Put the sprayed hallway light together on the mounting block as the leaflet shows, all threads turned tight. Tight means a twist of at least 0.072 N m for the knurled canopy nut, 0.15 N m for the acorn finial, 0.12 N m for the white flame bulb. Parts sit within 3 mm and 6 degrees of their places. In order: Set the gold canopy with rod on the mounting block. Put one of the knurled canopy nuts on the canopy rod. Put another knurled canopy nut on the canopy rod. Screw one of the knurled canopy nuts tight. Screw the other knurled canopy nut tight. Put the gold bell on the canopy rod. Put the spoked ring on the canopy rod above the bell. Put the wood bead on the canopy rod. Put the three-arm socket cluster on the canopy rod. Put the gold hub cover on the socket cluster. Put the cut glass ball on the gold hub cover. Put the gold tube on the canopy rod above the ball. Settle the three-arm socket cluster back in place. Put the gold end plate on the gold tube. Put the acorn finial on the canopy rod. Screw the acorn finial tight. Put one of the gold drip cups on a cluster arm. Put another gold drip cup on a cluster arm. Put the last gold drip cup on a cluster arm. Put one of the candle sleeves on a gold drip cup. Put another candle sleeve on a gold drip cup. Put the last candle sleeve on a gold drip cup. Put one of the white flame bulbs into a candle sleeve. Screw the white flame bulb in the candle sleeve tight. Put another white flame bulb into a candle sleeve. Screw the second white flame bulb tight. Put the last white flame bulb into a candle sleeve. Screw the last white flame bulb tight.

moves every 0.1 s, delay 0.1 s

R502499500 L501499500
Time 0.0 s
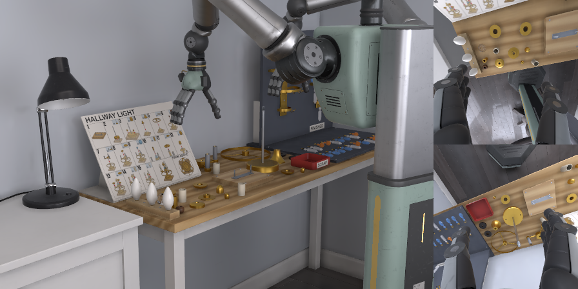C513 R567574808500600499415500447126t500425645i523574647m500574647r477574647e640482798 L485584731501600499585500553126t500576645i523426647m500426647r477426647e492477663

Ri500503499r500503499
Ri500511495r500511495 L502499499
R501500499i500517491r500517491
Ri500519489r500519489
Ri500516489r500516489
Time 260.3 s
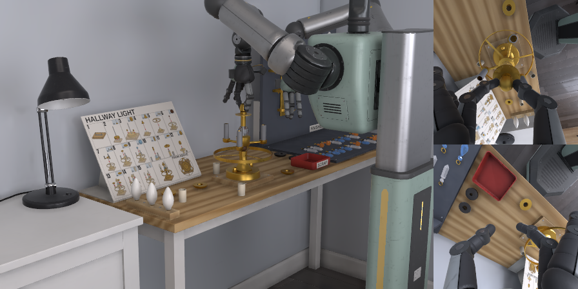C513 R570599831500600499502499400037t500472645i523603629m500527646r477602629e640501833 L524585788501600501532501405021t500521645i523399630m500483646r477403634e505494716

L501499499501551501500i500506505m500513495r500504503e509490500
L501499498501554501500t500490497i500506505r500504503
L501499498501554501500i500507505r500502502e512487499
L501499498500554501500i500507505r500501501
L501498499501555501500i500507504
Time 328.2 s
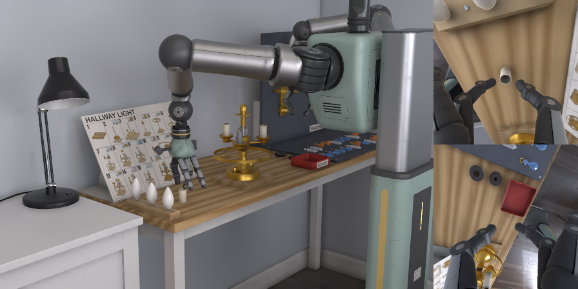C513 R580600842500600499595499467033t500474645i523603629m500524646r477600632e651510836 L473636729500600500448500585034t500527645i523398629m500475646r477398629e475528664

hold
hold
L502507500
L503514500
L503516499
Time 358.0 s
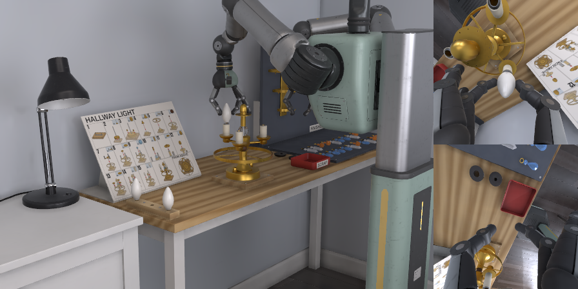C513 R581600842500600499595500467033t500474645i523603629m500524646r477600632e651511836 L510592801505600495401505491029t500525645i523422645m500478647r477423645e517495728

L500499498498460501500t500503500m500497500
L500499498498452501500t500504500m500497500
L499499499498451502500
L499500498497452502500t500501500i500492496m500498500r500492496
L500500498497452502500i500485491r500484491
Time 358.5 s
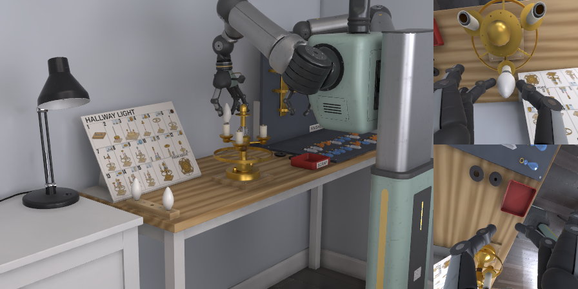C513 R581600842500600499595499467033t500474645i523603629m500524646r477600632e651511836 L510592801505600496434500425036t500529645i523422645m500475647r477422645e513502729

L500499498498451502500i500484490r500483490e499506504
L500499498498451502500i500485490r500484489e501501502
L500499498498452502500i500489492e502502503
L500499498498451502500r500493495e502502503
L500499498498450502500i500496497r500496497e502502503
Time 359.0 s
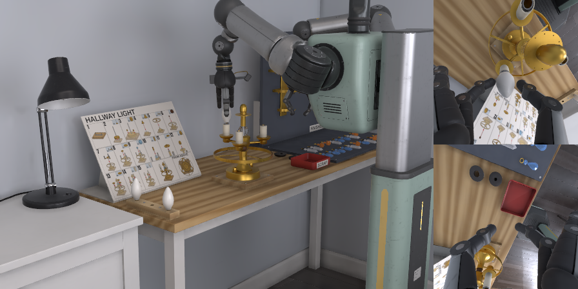C513 R581600842500600499595499467033t500474645i523603629m500524646r477600632e651511836 L510592801505600496519495402037t500529645i523400632m500474647r477401632e512503729

L500500498498454501500e501503503
L500500498499472501500
hold
L501499498500498500500
hold
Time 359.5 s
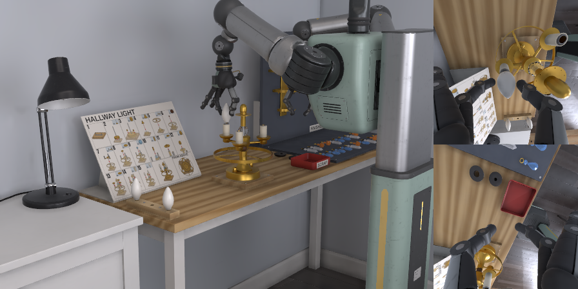C513 R581600842500600499595499467033t500474645i523603629m500524646r477600632e651511836 L509592801505600496566494425037t500529645i523397629m500474647r477398629e511504729

hold
L500500498500501500500t500498500m500502500
L500499498500502500500t500495500m500505500
L500499498500503500500m500505500
L500499498501506500500t500495500m500504500
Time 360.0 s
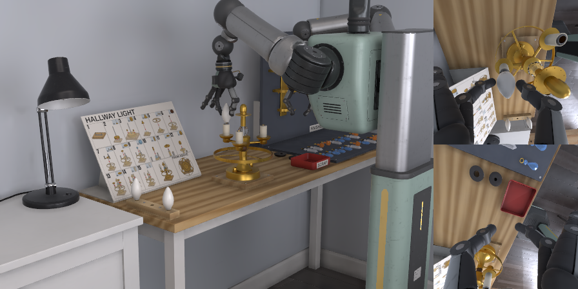C513 R581600842500600499595499467033t500474645i523603629m500524646r477600632e651511836 L510592801505600495565493425032t500526645i523397629m500476647r477398629e512504729

L501499499501522499500t500497499m500505498
L501499499502539498500t500494498i500503503m500510497r500503502
L501500499503548498500t500491497i500506505m500515495r500507506
L501499498503549498500i500507506e509488500
L501499498503549498500t500490497i500506505m500514495r500506505
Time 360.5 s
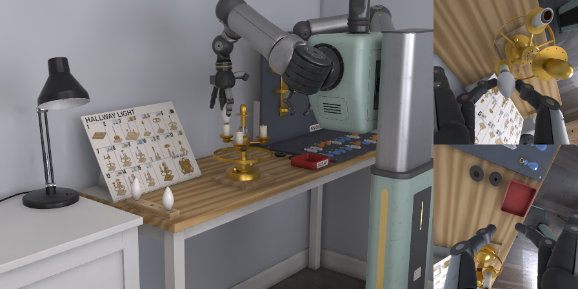C513 R580600842500600499595499467033t500474645i523603629m500524646r477600632e651511836 L510592801505600496512495401028t500524644i523401633m500479646r477402633e514499729

L501499498503549498500i500506505r500506505
L501499498503549498500i500507505r500506505
L501499498503549498500m500515495e504500503
L501499498503549498500e500503503
L501499498503550498500i500503502r500502501e500503502
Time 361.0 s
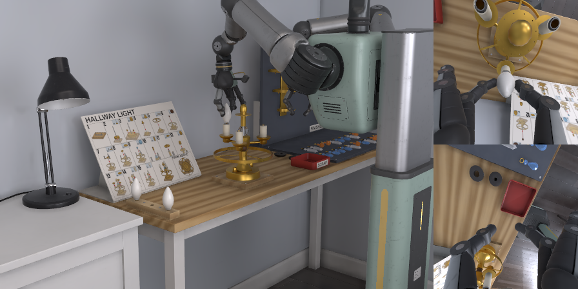C513 R581600842500600499595499467033t500474645i523603629m500524646r477600632e651511836 L510592801505600495429501430027t500523644i523410639m500479646r477410640e517496728

L501499497503548498500i500503502r500503502e501501502
L501499497502545498500e501503502
L501499497501529499500t500492498r500503502
hold
Lr500501500
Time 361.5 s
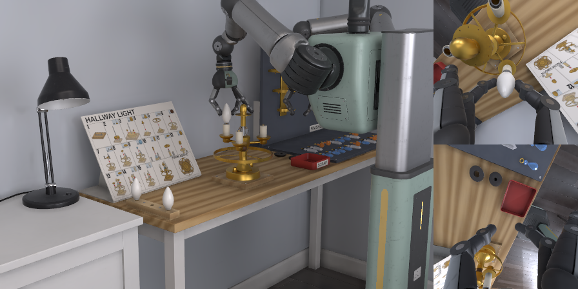C513 R581600842500600499595499467033t500474645i523603629m500524646r477600632e651511836 L510592801505600495400505493027t500523644i523413641m500479647r477414642e517496728

L501499497500500499500
hold
Lr500503502
L501499498500500500500
hold
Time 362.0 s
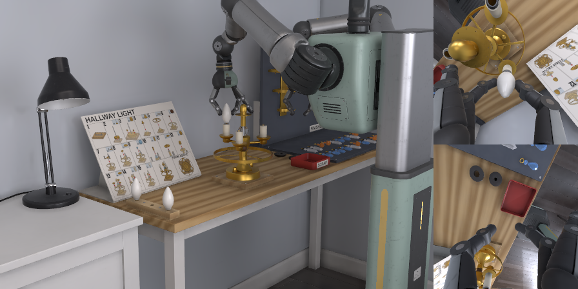C513 R581600842500600499595499467033t500474645i523603629m500524646r477600632e651511836 L510592801505600495400505494027t500523644i523413641m500479647r477416643e517496728

Lr500501500
hold
Lt500492498m500513496r500499499
L500499497500498500500t500497499m500505498r500499500
Lt500501500m500499500r500500501
L501499497500497499500r500501501
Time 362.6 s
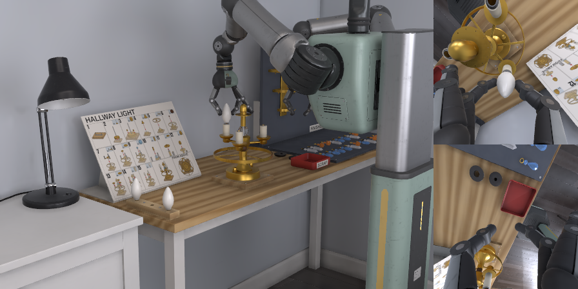C513 R581600842500600499595499467033t500474645i523603629m500524646r477600632e651511836 L510592801505600495400504494029t500524644i523413641m500478647r477416643e517496728

L501500497500495499500t500501500
L500500498499480501500t500501500m500499500
L500500499498463502500t500502500m500498500
L500499499498453502500t500503500m500497500
L500499499498451501500i500498499m500497500r500497498
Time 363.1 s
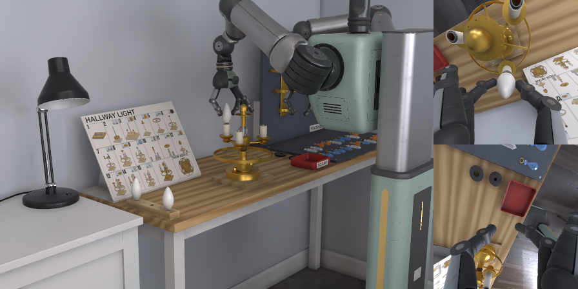C513 R581600842500600499595500467033t500474645i523603629m500524646r477600632e651511836 L510592801505600495414502449033t500527645i523413641m500476647r477418644e514500729

L499499498498451502500i500494496m500497500r500491495
L499499498498451502500i500490492r500490494e496511504
L500500498497451502500i500491493r500490493e501506504
L500499498497451502500r500493495e503502503
L501499498498451502500r500495496e501503503
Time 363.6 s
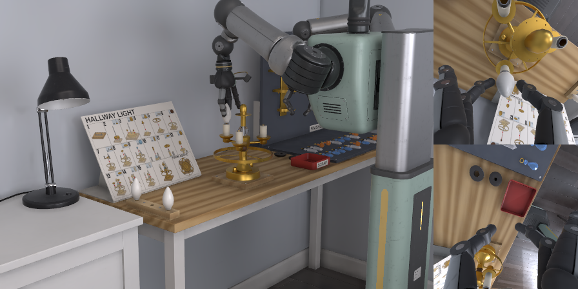C513 R581600842500600499595499467033t500474645i523603629m500524646r477600632e651511836 L510592801505600495479496402038t500528645i523406637m500473647r477408638e512504729

L500499498498451502500r500495496e501502502
L499500498498451502500i500496497r500496497e502501502
L500499498498452502500r500496497
L501499498499468501500i500496497r500496497e500505503
Li500496496r500496496
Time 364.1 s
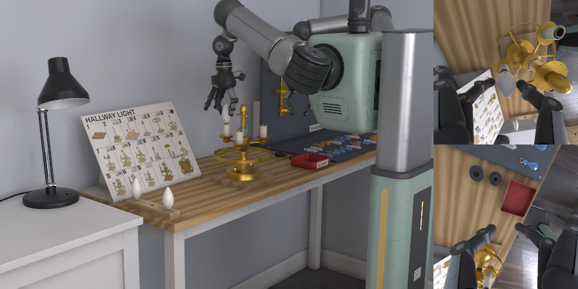C513 R581600842500600499595499467033t500474645i523603629m500524646r477600632e651511836 L510592801505600496565493424038t500528645i523402633m500473647r477402634e511505729

L500499498500498500500i500496496r500496496
hold
Lm500502500r500495495
Lt500496501m500505500
L500500498500501500500m500506500
L500499498500502500500t500495500
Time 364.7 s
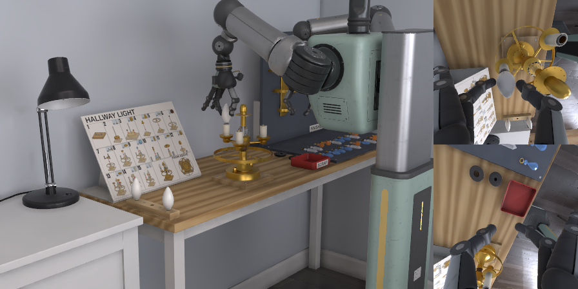C513 R581600842500600499595500467033t500474645i523603629m500524646r477600632e651511836 L509592801505600495566493425032t500526645i523402633m500477647r477402633e511504729

L501499499500504500500t500498499m500504499
L501499499501519499500t500495498i500498498m500509497r500497498
L501499499502537498500t500492497i500501501m500514495r500501501
L501499498503546498500t500491497i500504503m500514495r500505504
L501499498503549498500t500491497i500505504m500514495r500507506e508488499
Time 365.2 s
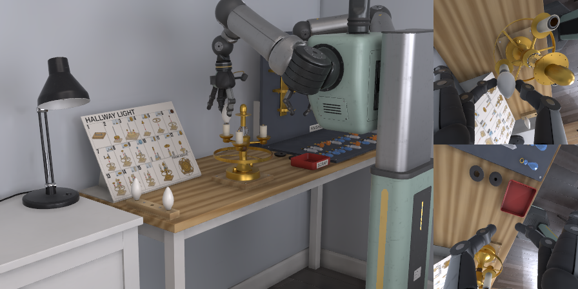C513 R580600842500600499595499467033t500474645i523603629m500524646r477600632e651511836 L510592801505600495534494406029t500525645i523404635m500478646r477402633e513503729

L501499498503549498500i500505504r500507505
L502498498503549498500i500505504
L502499498503550498500t500492498r500502501
L501499498503549498500e505497502
L502498498503549498500e503500502
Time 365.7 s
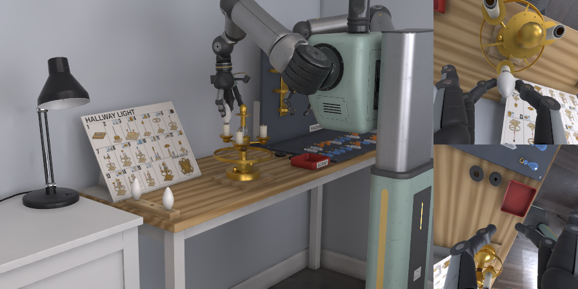C513 R581600842500600499595499467033t500474645i523603629m500524646r477600632e651511836 L510592801505600495438500421028t500524644i523412640m500478646r477414642e517496728

L501499497503548498500e501502502
L501499497503549498500e500503502
L501499497502548498500e499504502
L501499497502533499500
L501499497501514499500
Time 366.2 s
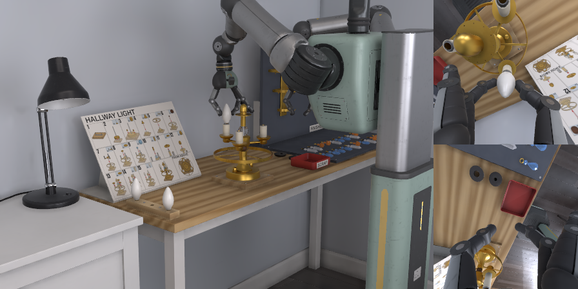C513 R581600842500600499595500467033t500474645i523603629m500524646r477600632e651511836 L510592801505600496400505491028t500524644i523412641m500478646r477415643e517496728

hold
hold
Lt500493498i500499499m500513496r500496497
L501499497500498500500t500497499m500505498r500498499
L501499497500497500500t500501500i500499500m500499500r500499500
L500499497500493500500i500498499
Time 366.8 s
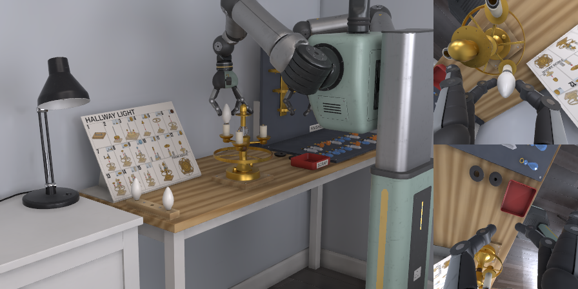C513 R581600842500600499595499467033t500474645i523603629m500524646r477600632e651511836 L510592801505600496400505493030t500525644i523414642m500478646r477415643e517496728

L500500498499476500500m500499500
L500500498498459501500t500501500m500499500r500501500
L500500499497452502500t500502500i500498499m500497500r500498499
L499499499497451502500i500495496r500493496
L500499498498451502500i500490493m500497500r500488492
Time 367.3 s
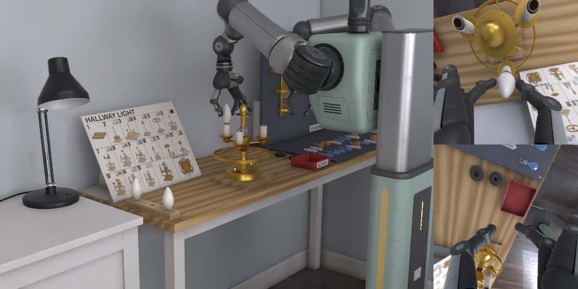C513 R581600842500600499595499467033t500474645i523603629m500524646r477600632e651511836 L510592801505600495428501431035t500527644i523411640m500475647r477412641e513502729

L500499498498451502500i500492494r500493495e496510503
L500500498498452501500r500490492e500505503
L500499498498451502500t500501500i500491492r500492493e503501503
L500499498497451502500e503502503
L500499498498452502500i500492493r500496496e501503503
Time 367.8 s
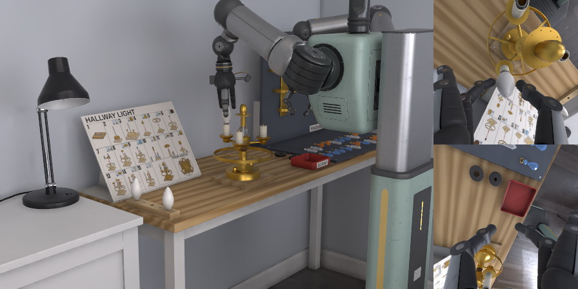C513 R581600842500600499595499467033t500474645i523603629m500524646r477600632e651511836 L510592801505600496501496400037t500528644i523405635m500473647r477401632e512504729

L500500498498450502500i500494495e501503503
L500500498498454501500i500495495
L500499498499472501500
L500499498499490500500i500497497
L500499498500498500500i500498498
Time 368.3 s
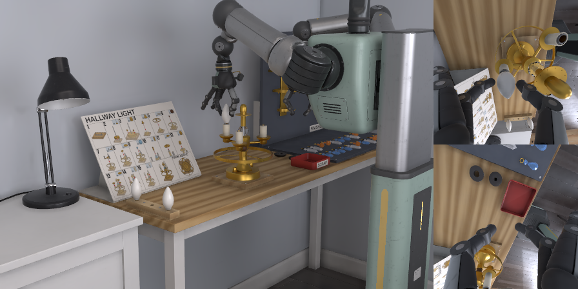C513 R580600842500600499595499467033t500474645i523603629m500524646r477600632e651511836 L510592801506600495566493425038t500528644i523401633m500473647r477398629e511505730

hold
hold
L500499498500501500500t500499500i500496496m500502500
L500499498500502500500t500496500m500505500
L501499498500502500500m500505500
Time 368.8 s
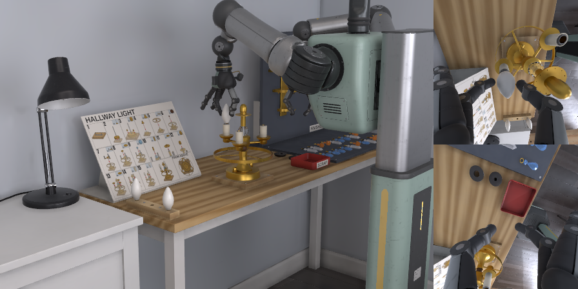C513 R581600842500600499595499467033t500474645i523603629m500524646r477600632e651511836 L509592801505600495566493425035t500527644i523402633m500475647r477398629e511505729

L501499498501506500500t500496500m500504500
L501499499502522499500t500501500m500502499
L500499499502538499500t500497499i500496497m500507498r500502502e509491502
L501499498502546498500t500494498i500499500m500512496r500504504
L501499498502547498500t500491498i500504503m500514496r500506505
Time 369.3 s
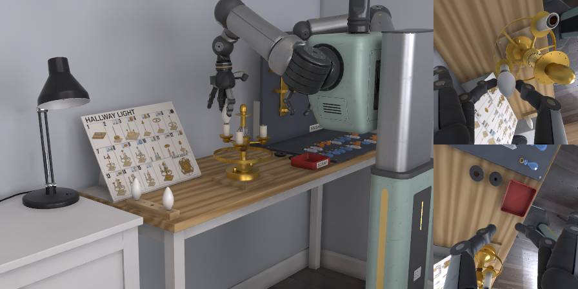C513 R581600842500600499595499467033t500474645i523603629m500524646r477600632e651511836 L510592801505600495522494403028t500524644i523400632m500479646r477399630e513502729

L501500498503547498500i500507506m500513496r500506505
L501499498503547498500t500492498i500507505m500514496r500506505e509489500
L501499498503548498500i500504503r500507505
L501499498503548499500i500503502m500514495r500507505e507495502
L501499498503548498500i500504502r500507504e502501502
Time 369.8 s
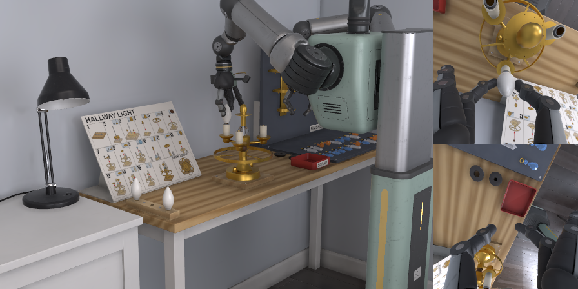C513 R581600842500600499595499467033t500474645i523603629m500524646r477600632e651511836 L510592801505600496439500421026t500523644i523409639m500480646r477409638e517496728

L501500497502547498500i500502501r500507504e501503502
L501500497502539498500i500503502r500507504
L501499497502531499500i500505503r500507504e499503502
L501499497502528499500
L501500497501526499500i500502501r500504502
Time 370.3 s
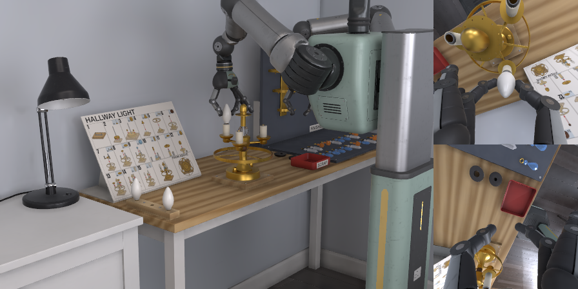C513 R581600842500600499595500467033t500474645i523603629m500524646r477600632e651511836 L510592801505600496404504474026t500523644i523415642m500480646r477418643e517496728

L501499497501516499500i500501500
L501499497500506499500
Li500502501r500502500
Li500503501
L500499498500500500500
Li500503501
